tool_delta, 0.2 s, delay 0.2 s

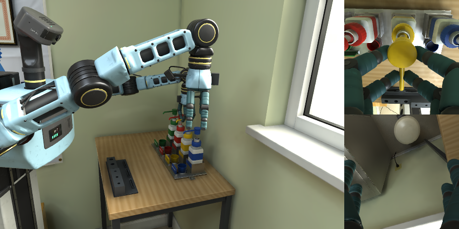R 74 220 670, 0 100 0, 7 0 100, 112, tips 19 -66 131, 19 66 131, -19 66 131, -19 -66 131. L 81 408 1192, 0 100 2, 35 1 -94, 21, tips 18 19 129, 19 -18 130, -19 -8 127, -19 9 127. Base. Camera 642, 1 31 95, 100 -4 0

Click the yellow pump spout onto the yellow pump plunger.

R500500500 L500500517500500500485t500483493i500532482m500518490r500483491 B500500500
